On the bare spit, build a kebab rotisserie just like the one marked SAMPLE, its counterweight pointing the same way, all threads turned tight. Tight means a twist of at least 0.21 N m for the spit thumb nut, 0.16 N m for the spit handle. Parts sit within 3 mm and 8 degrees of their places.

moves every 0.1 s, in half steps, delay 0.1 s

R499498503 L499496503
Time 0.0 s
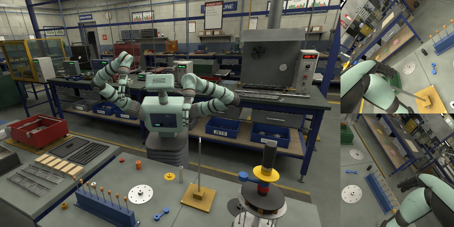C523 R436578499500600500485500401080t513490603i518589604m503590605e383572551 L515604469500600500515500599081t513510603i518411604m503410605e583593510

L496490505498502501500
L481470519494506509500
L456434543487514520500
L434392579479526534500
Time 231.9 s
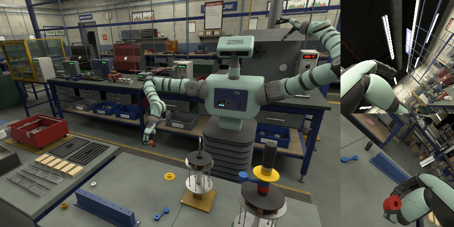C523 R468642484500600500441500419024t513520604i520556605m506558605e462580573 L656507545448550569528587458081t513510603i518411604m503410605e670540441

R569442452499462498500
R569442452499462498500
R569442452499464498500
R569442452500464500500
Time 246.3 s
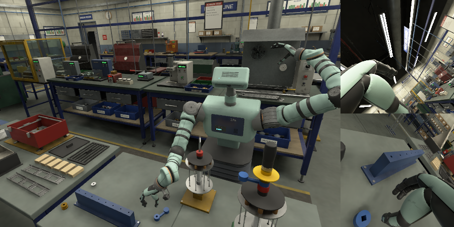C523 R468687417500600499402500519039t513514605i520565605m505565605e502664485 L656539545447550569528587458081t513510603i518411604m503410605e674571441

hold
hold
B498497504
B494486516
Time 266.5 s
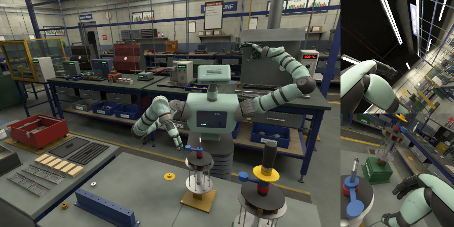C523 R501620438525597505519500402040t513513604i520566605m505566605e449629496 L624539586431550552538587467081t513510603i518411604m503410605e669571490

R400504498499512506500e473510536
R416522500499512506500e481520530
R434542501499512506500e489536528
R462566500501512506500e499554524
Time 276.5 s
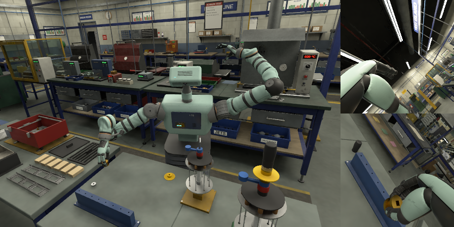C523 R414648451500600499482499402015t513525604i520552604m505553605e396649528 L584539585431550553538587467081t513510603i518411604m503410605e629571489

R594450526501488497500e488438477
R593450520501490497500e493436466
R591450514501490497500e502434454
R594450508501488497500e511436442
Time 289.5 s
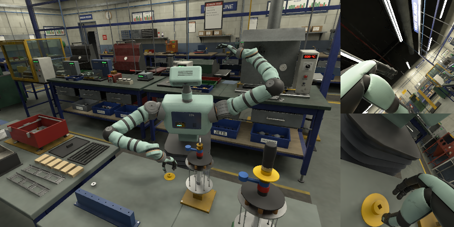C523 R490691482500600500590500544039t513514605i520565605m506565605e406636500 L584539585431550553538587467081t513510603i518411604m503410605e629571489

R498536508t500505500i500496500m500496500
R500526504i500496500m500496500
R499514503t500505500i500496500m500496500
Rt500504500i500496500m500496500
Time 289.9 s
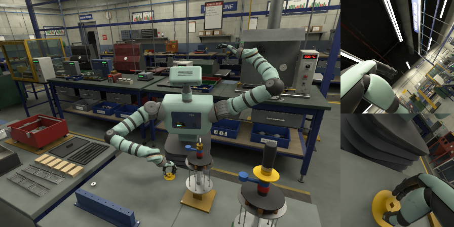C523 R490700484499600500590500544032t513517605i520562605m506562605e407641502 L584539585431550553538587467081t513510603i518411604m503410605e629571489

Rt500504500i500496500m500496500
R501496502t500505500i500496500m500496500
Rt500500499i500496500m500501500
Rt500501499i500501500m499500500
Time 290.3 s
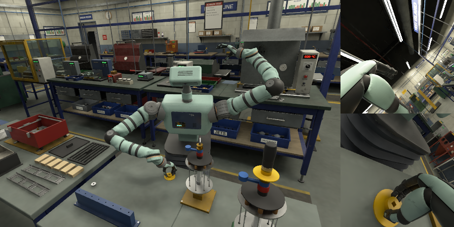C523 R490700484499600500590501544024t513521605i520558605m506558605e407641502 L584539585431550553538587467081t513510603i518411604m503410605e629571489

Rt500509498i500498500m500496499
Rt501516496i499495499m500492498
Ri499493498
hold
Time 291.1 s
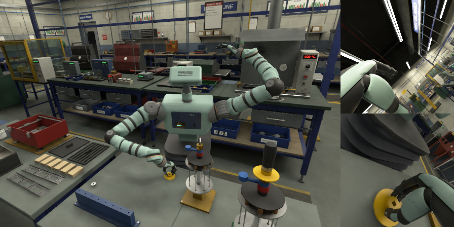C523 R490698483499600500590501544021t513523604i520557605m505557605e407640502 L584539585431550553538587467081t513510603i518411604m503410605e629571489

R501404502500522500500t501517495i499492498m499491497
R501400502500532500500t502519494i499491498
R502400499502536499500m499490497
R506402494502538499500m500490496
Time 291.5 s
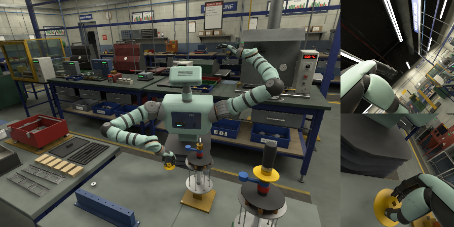C523 R490679483499600499596501530020t513524604i520557605m505557605e403627502 L584539585431550553538587467081t513510603i518411604m503410605e629571489

R513406487500538500500
R520410478502538499500
R527412471502538499500
R531414467500538500500
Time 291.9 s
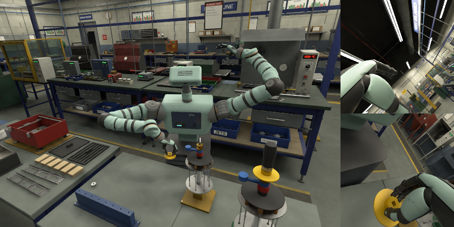C523 R493658480499600500600501501020t514523604i520556605m505556605e402613503 L584539585431550553538587467081t513510603i518411604m503410605e629571489

R535416462500538500500
R537418461499536498500
R536418463499536498500
R536416463499538498500
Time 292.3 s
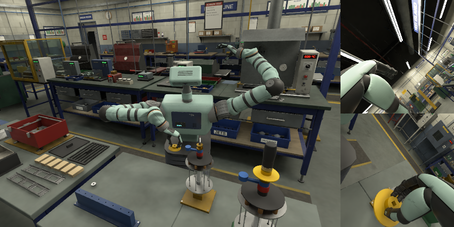C523 R500640472499600501596501473020t514523604i520556605m505556605e409600498 L584539585431550553538587467081t513510603i518411604m503410605e629571489

R535416462498538501500t500519494i499491497
R535416462498538501500
R535416462499538498500
R536418463499538498500
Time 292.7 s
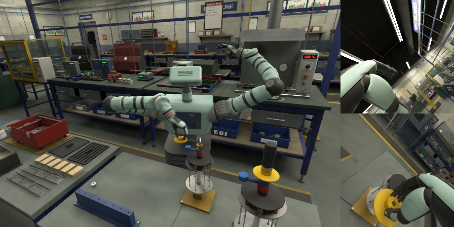C523 R509622463499600501584502446020t513523604i520556605m505556605e419585494 L584539585431550553538587467081t513510603i518411604m503410605e629571489

R535418462497538499500e560432503
R535416462497538499500
R535416462497538499500
R535418462498538501500
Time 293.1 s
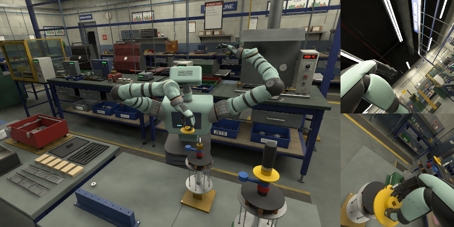C523 R517604454500600502565501424020t513523604i520556605m505556605e432570494 L584539585431550553538587467081t513510603i518411604m503410605e629571489

R533420463498538501500
R531430467497538499500
R528448469497536499500
R520482476497536499500
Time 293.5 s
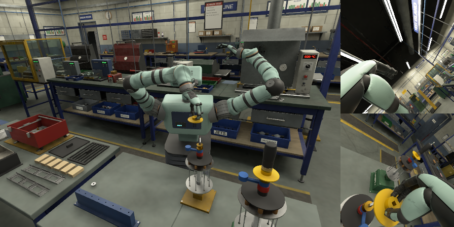C523 R525587445500600502541502409020t513523604i520556605m505556605e449560496 L585539585431550553538587467081t513510603i518411604m503410605e629571489

R513518483498538501500
R505554492498538501500
R500576500498536501500
R497570502497530499500
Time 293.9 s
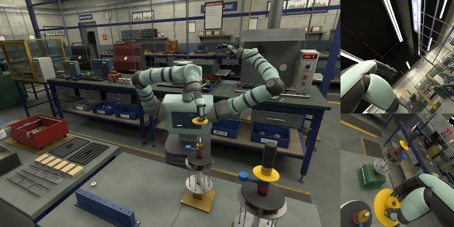C523 R529591441500600501513501401020t513523604i520556605m505556605e459557498 L585539585431550553538587467081t513510603i518411604m503410605e629571489

R497554502499522498500
R498530504500512500500
hold
hold
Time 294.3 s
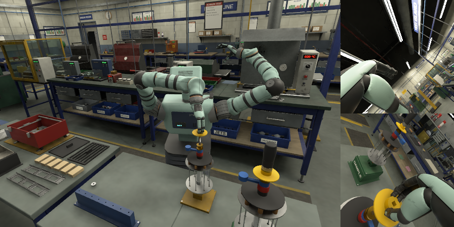C523 R529603441501600501496501400020t513523604i520556605m505556605e461557497 L585539585431550553538587467081t513510603i518411604m503410605e629571489

hold
hold
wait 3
R499506506500496500500
R500518507500492500500
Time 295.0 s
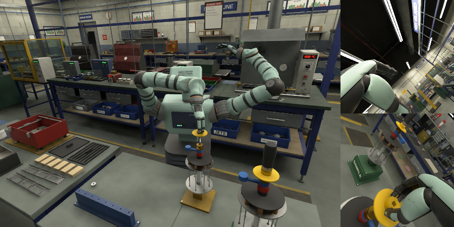C523 R529603441500600501496501400020t513523604i520556605m505556605e462557497 L585539585431550553538587467081t513510603i518411604m503410605e629571489

R499522506
R499522503500498500500
R499522503
R498524504
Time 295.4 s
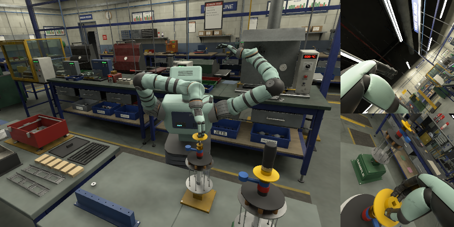C523 R529609442500600501500501400020t513523604i520556605m505556605e460558496 L584539585431550553538587467081t513510603i518411604m503410605e629571489

R498522504
R498520504
R499522503
R499522503
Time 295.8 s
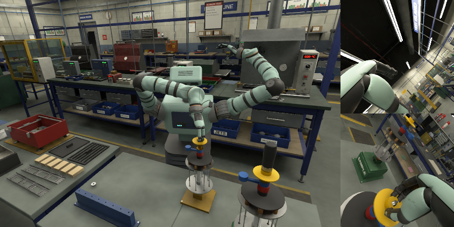C523 R529615442500600501500501400020t513523604i520556605m505557605e460559494 L585539585431550553538587467081t513510603i518411604m503410605e629571489

R498516504
R498512504
hold
hold
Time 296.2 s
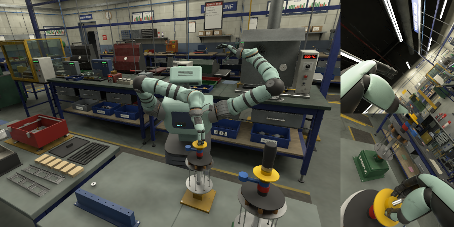C523 R529619441500600501500501400020t513524604i520556605m505557605e460561493 L585539585431550553538587467081t513510603i518411604m503410605e629571489

hold
Rt500509498i499495499m500495499
Rt500499500i500499500m500499500
Ri500501500m500501500
Rt500499500i500502500m500502500
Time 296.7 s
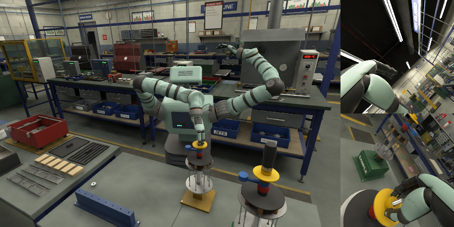C523 R529618441500600501500501400022t513522605i520557605m505557605e460561493 L585539585431550553538587467081t513510603i518411604m503410605e629571489

Rt500499500i500502500m500502500
R499496503t500497500i500502500m500502500
Rt500492500i500507500m500507500
Ri500506500
Ri500504500m500504500
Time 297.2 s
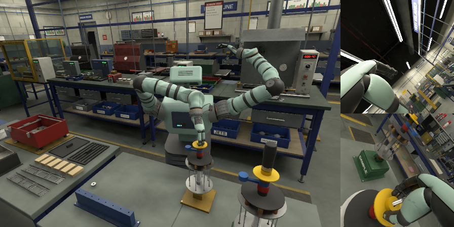C523 R529618442500600501500501400033t513517605i520563605m505563605e460561493 L585539585431550553538587467081t513510603i518411604m503410605e629571489

hold
R498492504
R498472504
R497446502
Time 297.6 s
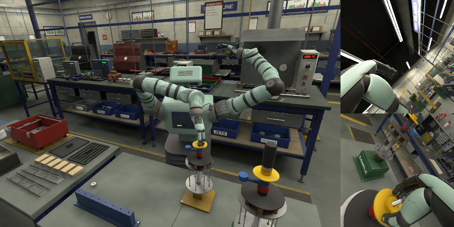C523 R529617442500600501500501400039t513514605i520565605m505566605e460561493 L585539585431550553538587467081t513510603i518411604m503410605e629571489

R493426504
R483422506500502500500
R454464512500510500500
R426514518500518500500
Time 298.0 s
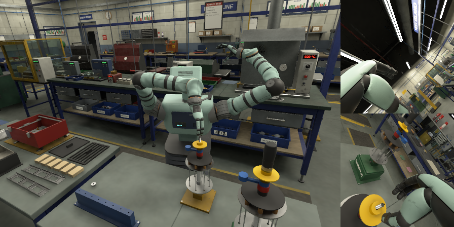C523 R526603442500600501498501400039t513514605i520565605m505566605e459557497 L585539585431550553538587467081t513510603i518411604m503410605e629571489

R408542519500522500500e442492524
R404550520500522500500
R406552523500522500500
R406552523501524502500
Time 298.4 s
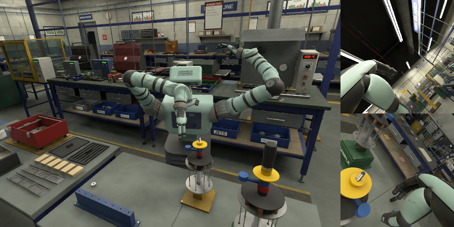C523 R507613446501600500483500402039t513514605i520565605m505566605e446555503 L584539585431550553538587467081t513510603i518411604m503410605e629571489

R403552522501524502500
R403552522501522502500
R403554522501522502500
R403554522501524502500
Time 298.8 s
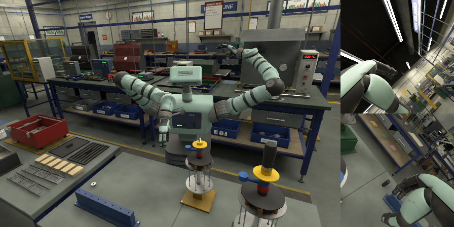C523 R486625450501600500466500406039t513514605i520565605m505566605e433557508 L585539585431550553538587467081t513510603i518411604m503410605e629571489

R405552521501522502500
R405552521501522502500
R404554524501524502500
R406552523498524501500
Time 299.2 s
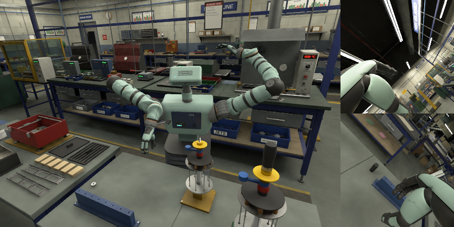C523 R465637454501600500450501413039t513514605i520565605m505566605e420563513 L584539585431550553538587467081t513510603i518411604m503410605e629571489

R406552523498522501500
R406552523501522502500
R406552523501522502500e447552533
R407552520501522502500e448560534
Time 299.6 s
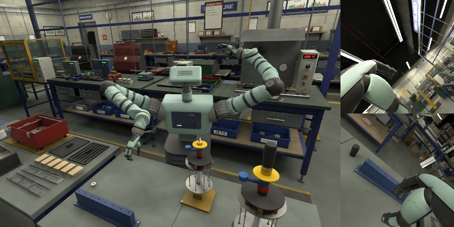C523 R445649459501600500436501423039t513514605i520565605m505566605e408572519 L584539585431550553538587467081t513510603i518411604m503410605e629571489

R407552520500522500500e453562541
R406550523498522501500e458556547
R406550523499522503500e466548544
R408550522501522502500e475546536
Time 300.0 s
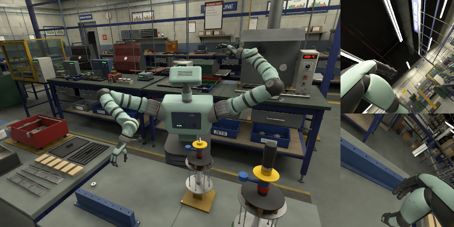C523 R424660463501600500424501435039t513514605i520565605m505566605e397585529 L584539585431550553538587467081t513510603i518411604m503410605e629571489

R408552522500524500500e482536535
R409550521498522501500
R408550519499522503500
R407550520498522501500
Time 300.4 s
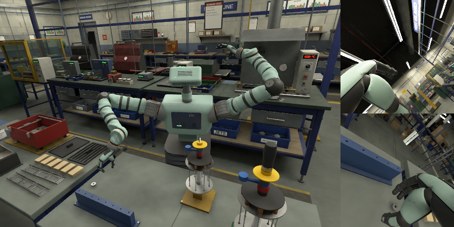C523 R403673467501600500414501448039t513514605i520565605m505566605e393593538 L584539585431550553538587467081t513510603i518411604m503410605e629571489

R409550521498522501500
R412548521498522501500
R425540516498518501500
R446528512500512500500
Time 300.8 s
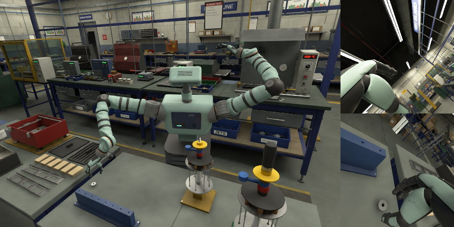C523 R383684471501600500407500463039t513514605i520565605m505566605e391597540 L584539585431550553538587467081t513510603i518411604m503410605e629571489

R473512505500506500500
hold
R501496502499502503500
hold
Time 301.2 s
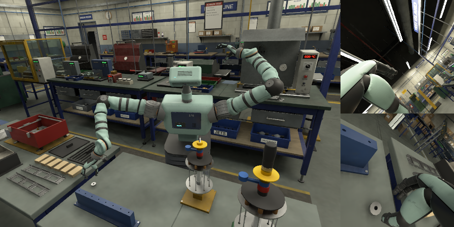C523 R378687472501600500405500467039t513514605i520565605m505566605e391598540 L584539585431550553538587467081t513510603i518411604m503410605e629571489

hold
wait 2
R503496501
R504496500
hold
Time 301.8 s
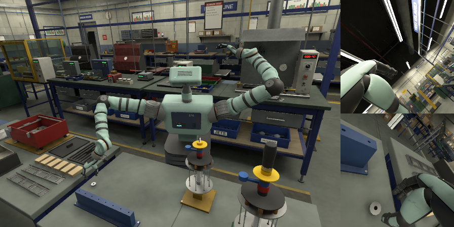C523 R378687472500600500405500468039t513514605i520565605m505566605e391598539 L584539585431550553538587467081t513510603i518411604m503410605e629571489

hold
hold
R502520496500508500500
R503540493500516500500e500520458
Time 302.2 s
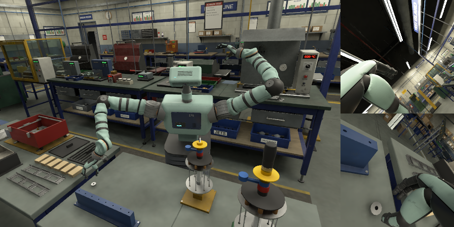C523 R378688472500600500405500469039t513514605i520565605m505566605e391598539 L584539585431550553538587467081t513510603i518411604m503410605e629571489

R503546493500516500500e500528458
R504542495499514498500t500504500i500498500m500497500
R503534498t500506500i500495500m500495500
R501526502t500506500m500495500
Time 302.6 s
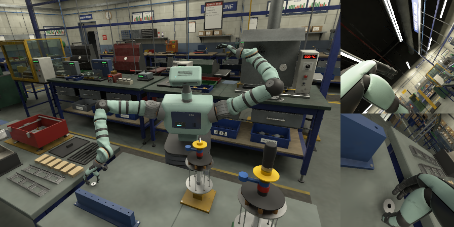C523 R379698470501600500402501480036t513515605i520564605m505564605e391603530 L584539585431550553538587467081t513510603i518411604m503410605e629571489

R501512502t500505500i500495500m500495500
Rt500504500i500495500m500495500
Rt500504500i500495500m500495500
Rt500504500i500495500m500495500
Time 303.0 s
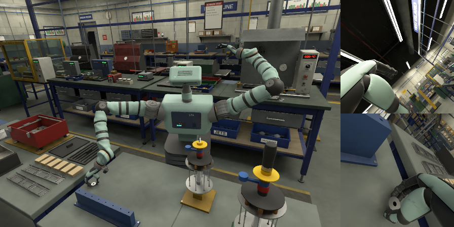C523 R379701470501600500402501480024t513521605i520558605m505558606e392605528 L584539585431550553538587467081t513510603i518411604m503410605e629571489

Rt500499500i500497500m501500500
Rt500506498m500497498
Rt501513496i499496498m500494497
Rt501518495i499494498m500492497
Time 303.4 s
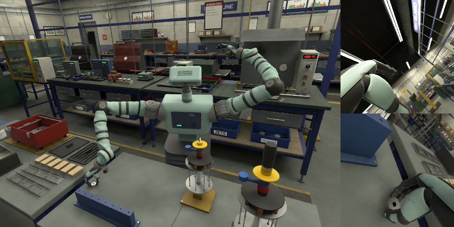C523 R379701470501600500402501480022t513521604i520556606m505557605e392605528 L584539585431550553538587467081t513510603i518411604m503410605e629571489

Ri499493498
Rm500492497
hold
hold
R501472502
